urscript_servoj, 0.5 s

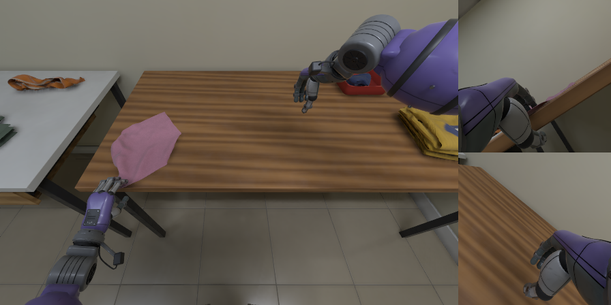R joints 110 52 -83 97 62 -63 43, 611 -216 183, 0 0 -100, 99 11 0, 35, tips 15 22 124, 21 72 125, 4 72 125, -13 73 122. L joints -5 21 11 102 3 17 21, 420 333 -12, 79 0 -62, -62 0 -79, 42, tips 15 -20 124, 21 -77 125, 4 -77 125, -13 -74 122. Torso joints 412. Base. Head 0 52. Camera 168 0 506, 62 0 -78, 0 -100 0
servoj([1.9252, 0.9129, -1.4469, 1.6866, 1.0738, -1.1021, 0.7479]) # right
rq_move(161) # right
set_thumb([0.015, 0.022, 0.124]) # right
set_index([0.021, 0.072, 0.125]) # right
set_middle([0.004, 0.072, 0.125]) # right
set_ring([-0.013, 0.073, 0.122]) # right
servoj([-0.0841, 0.3609, 0.1955, 1.7866, 0.0452, 0.2936, 0.3662]) # left
rq_move(142) # left
set_thumb([0.015, -0.020, 0.124]) # left
set_index([0.021, -0.077, 0.125]) # left
set_middle([0.004, -0.077, 0.125]) # left
set_ring([-0.013, -0.074, 0.122]) # left
set_torso([0.412])
set_base([0.000, 0.000, 0.0000])
set_head([-0.0004, 0.9022])

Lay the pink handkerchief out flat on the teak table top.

set_ring([-0.012, 0.072, 0.122]) # right
servoj([-0.1002, 0.3635, 0.2037, 1.8153, 0.0484, 0.2778, 0.3688]) # left
rq_move(180) # left
set_thumb([0.015, -0.026, 0.124]) # left
set_index([0.021, -0.068, 0.126]) # left
set_middle([0.004, -0.069, 0.126]) # left
set_ring([-0.013, -0.066, 0.122]) # left
set_head([-0.0020, 0.9022])
